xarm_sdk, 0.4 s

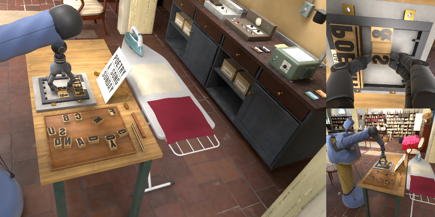R 601 132 911, -1 0 -100, -100 -3 1, 46, tips 0 -35 176, 15 34 178, -15 34 177. Base. Camera 506 -1172 1917, 40 65 -64, 91 -38 18
arm.set_servo_cartesian([601.5, 131.8, 911.4, 179.4, -0.1, -88.3])
arm.set_gripper_position(258)
arm.move_thumb(0.0, -34.8, 176.0)
arm.move_index(15.2, 33.9, 177.6)
arm.move_middle(-15.2, 34.0, 177.5)
base.move(0.0, 0.0, 0.0)

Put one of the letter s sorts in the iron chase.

arm.set_servo_cartesian([601.7, 131.2, 910.4, 179.4, -0.1, -88.3])
arm.set_gripper_position(288)
arm.move_thumb(0.0, -37.7, 176.2)
arm.move_index(15.2, 36.2, 177.6)
arm.move_middle(-15.2, 36.3, 177.5)
